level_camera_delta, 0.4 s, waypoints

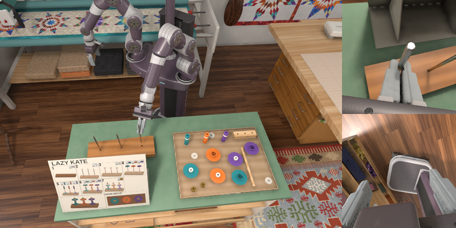R -481 991 1184, 0 100 0, 13 0 99, 94. L -134 981 614, -19 71 -67, -96 -1 27, 7. Base. Camera 2021, 2 80 59, 100 -2 0

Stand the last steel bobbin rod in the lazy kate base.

R500500500500500500500 L500505501500501500493 B500500500
